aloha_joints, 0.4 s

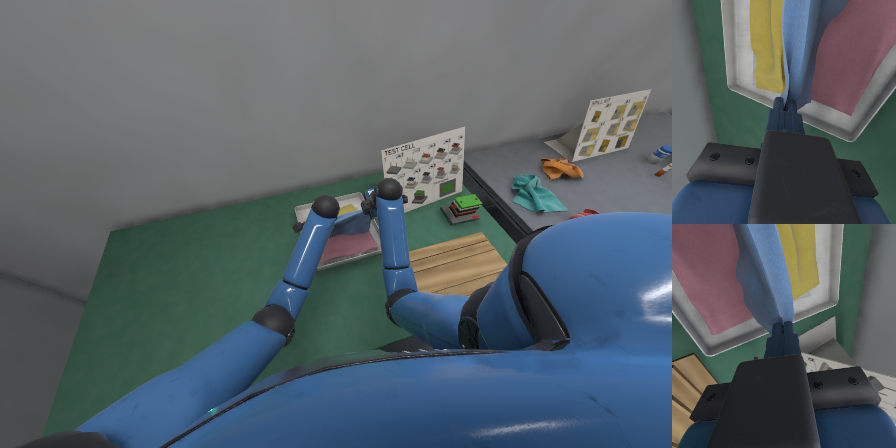R joints 12 13 107 5 -96 -100, 579 -298 943, 42 0 -91, 91 0 42, 2. L joints -39 29 82 -16 -91 -54, 577 -112 937, 43 0 -91, -91 0 -43, 4. Torso joints 697. Base. Head -17 54. Camera 100 -22 1613, 55 -17 -81, -30 -95 0
[-0.683, 0.505, 1.427, -0.271, -1.582, -0.938, 0.04, 0.201, 0.234, 1.868, 0.085, -1.671, -1.742, 0.03, 0.697, 0.000, 0.000, 0.000, -0.302, 0.951]

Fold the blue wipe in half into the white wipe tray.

[-0.649, 0.572, 1.325, -0.261, -1.540, -0.961, 0.06, 0.190, 0.303, 1.763, 0.079, -1.632, -1.735, 0.00, 0.697, 0.000, 0.000, 0.000, -0.303, 0.951]
